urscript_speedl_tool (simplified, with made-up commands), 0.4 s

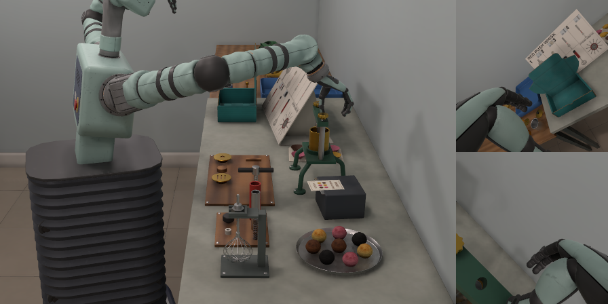R 299 599 1725, 0 100 0, 100 0 -3, 47, tips 16 7 105, 18 66 105, 3 67 106. L -251 437 2393, 0 100 0, -96 0 -28, 81, tips 13 10 103, 18 -89 104, 3 -90 105. Base. Camera 827, 0 39 92, 100 1 0

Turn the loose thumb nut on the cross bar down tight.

right: speedl(in_tool([-0.035, -0.003, -0.001, 0.00, -0.01, -0.01]), a=5)
right: rq_move(146)
right: set_thumb([-0.002, 0.011, -0.002])
right: set_index([0.000, 0.000, 0.000])
right: set_middle([0.000, 0.000, 0.000])
left: speedl(in_tool([0.002, 0.000, 0.000, 0.00, 0.00, 0.00]), a=5)
left: rq_move(0)
left: set_thumb([0.000, 0.000, 0.000])
left: set_index([0.000, 0.000, 0.000])
left: set_middle([0.000, 0.000, 0.000])
set_base([0.000, 0.000, 0.000])
